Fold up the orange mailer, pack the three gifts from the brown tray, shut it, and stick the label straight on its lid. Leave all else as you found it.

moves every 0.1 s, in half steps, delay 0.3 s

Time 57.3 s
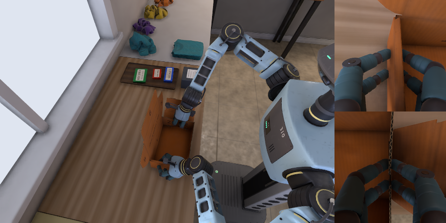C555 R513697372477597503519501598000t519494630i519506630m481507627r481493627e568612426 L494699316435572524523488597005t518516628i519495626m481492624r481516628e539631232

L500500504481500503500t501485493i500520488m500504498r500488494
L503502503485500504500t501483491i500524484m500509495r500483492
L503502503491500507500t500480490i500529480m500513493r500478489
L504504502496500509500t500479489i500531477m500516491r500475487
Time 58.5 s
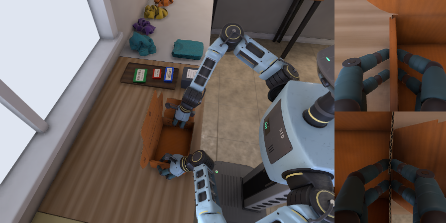C555 R513697372477597504519501598000t519494630i519506630m481507627r481493627e568612426 L494700316431570515523502597003t518513627i519494627m481495624r481514627e535630238

L503512503496496515500
L504514506494492515500t500486494i500525483m500508496r500483492
L502518505493492512500t500492497i500518489m500501500r500491496
L500522504494494508500t500495498i500513493m500495502r500496498
L498526504t500497499i500509495m500492503r500500499
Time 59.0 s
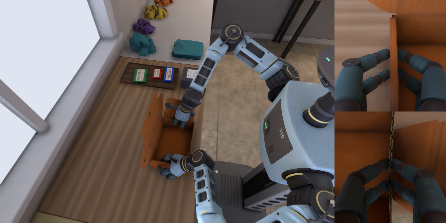C555 R513697372477597504519501598000t519494630i519506630m481507627r481493627e568612426 L494700316431571514522502597003t519513627i519495627m481495624r481514627e535630238

L498526504t500499500i500507497m500490504r500502501
L498526504496494514500t500499500i500505498m500491503r500504501
L500526504497494518500t500500501i500504498m500493502r500505501
L501526503498496521500t500492499i500511497m500503499r500497499
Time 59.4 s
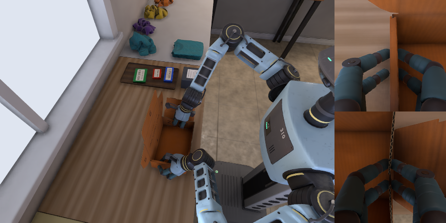C555 R513697372477597504519501598000t520494630i519506630m481507627r481493627e568613426 L495700316431572513521503598005t518515628i519494627m481488627r481517628e535630240

L501526503499496522500t500492499m500504499r500496499
L501526503499496522500i500511497
R499502502500500500500 L499500502500500500500
Lr500499500
